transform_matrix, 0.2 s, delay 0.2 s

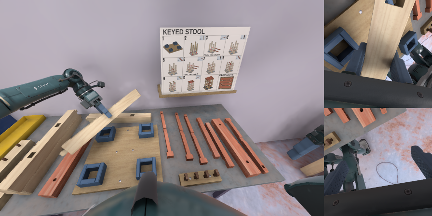R 200 -430 255, -1 0 -100, -24 -97 0, 110. L 515 214 166, -27 -51 -82, -61 -57 56, 39. Base. Head -6 41. Camera 114 -9 534, 76 -8 -65, -11 -99 0
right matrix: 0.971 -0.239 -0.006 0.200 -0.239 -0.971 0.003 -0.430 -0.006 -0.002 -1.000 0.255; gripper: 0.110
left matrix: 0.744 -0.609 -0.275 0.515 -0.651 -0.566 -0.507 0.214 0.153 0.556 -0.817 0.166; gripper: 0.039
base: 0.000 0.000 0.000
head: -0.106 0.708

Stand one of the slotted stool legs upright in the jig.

right matrix: 0.971 -0.238 -0.005 0.199 -0.238 -0.971 0.003 -0.431 -0.006 -0.002 -1.000 0.255
left matrix: 0.906 -0.257 -0.338 0.484 -0.422 -0.617 -0.664 0.204 -0.038 0.744 -0.667 0.187; gripper: 0.000
